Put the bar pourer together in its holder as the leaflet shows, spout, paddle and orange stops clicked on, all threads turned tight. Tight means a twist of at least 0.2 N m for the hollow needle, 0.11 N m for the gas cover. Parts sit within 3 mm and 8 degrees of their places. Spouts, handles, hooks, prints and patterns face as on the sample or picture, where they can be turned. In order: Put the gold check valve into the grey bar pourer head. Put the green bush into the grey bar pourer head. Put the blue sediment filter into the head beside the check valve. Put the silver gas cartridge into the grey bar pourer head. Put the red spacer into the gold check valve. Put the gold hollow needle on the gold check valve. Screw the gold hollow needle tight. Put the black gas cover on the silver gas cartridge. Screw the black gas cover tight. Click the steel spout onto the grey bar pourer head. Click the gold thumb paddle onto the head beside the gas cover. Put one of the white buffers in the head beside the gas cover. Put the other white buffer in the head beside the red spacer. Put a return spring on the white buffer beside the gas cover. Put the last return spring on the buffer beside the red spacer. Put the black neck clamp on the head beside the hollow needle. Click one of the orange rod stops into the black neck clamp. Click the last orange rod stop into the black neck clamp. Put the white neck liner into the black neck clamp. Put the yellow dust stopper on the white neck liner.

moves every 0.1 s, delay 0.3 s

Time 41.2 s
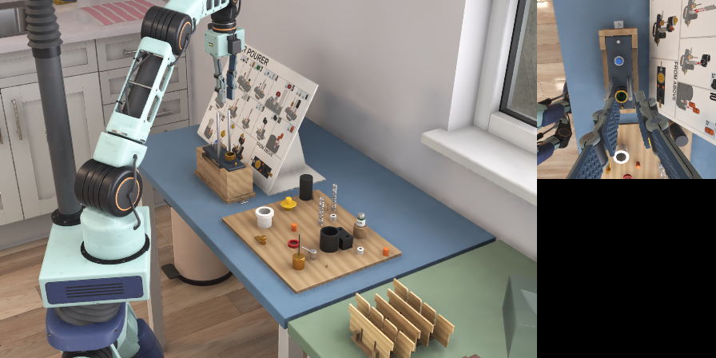C528 R477681706500600500574500568030e448608621

R539515468
R540516467499502500500
R540515467499503499500
R539515467500503499500
R540515467500502500500
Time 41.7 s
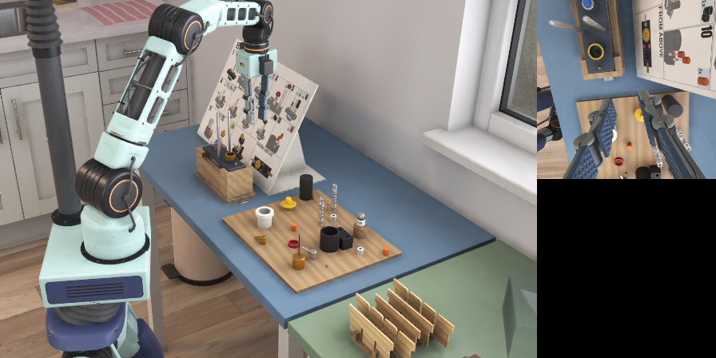C528 R499689688499600500577500564030e455605612

R540515467500502500500
R540516468500503499500
R539515467500503499500
R539515468500502500500
R540515467500502500500
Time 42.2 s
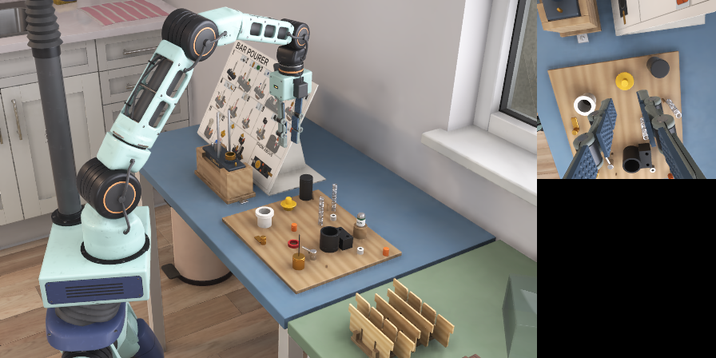C528 R519697672499600500580500561030e462606607

R539515468500503499500
R539515467500503499500
R539515467500502500500
R540516468500502500500
R537518470500503499500
